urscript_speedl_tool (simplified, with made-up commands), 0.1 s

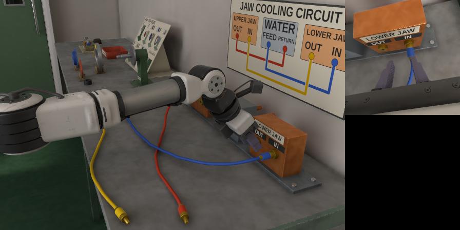R 194 375 698, 56 79 26, 42 0 -91, 36. Base. Camera 1334, 0 39 92, 100 1 0

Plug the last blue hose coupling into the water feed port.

speedl(in_tool([-0.042, -0.211, -0.051, 0.41, -0.03, -0.52]), a=5)
rq_move(171)
set_base([0.000, 0.000, 0.00])
